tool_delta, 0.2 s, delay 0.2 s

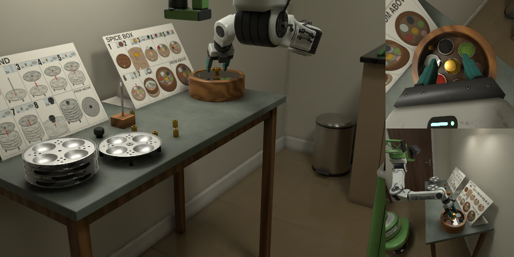R 89 432 1853, -15 80 58, 97 0 24, 60. Base. Camera 546, -1 35 94, 100 2 0

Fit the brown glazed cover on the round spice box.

R509500443 B500500500
